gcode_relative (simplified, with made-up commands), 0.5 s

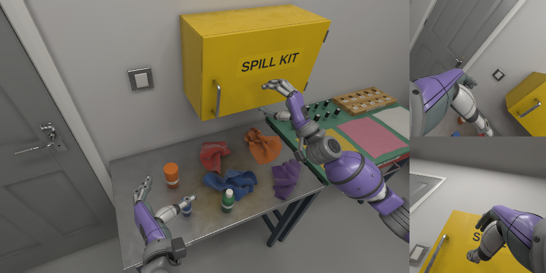R 711 -95 449, 88 44 -16, 23 -11 97, 55, tips 15 11 124, 21 80 126, 4 82 125, -12 82 122. L 554 249 371, 70 -67 -26, -69 -72 0, 96, tips 15 12 123, 21 -106 124, 4 -106 125, -13 -107 122. Base. Camera 268 280 824, 66 -27 -70, -36 -93 2

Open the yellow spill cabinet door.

T1 G91 G1 X2.3 Y10.4 Z8.2 A17.9 B4.4 C3.4 S49.0
T1 M100 (thumb) 0.0 1.9 0.0
T1 M100 (index) -0.1 -0.1 -0.1
T1 M100 (middle) 0.0 -0.2 -0.1
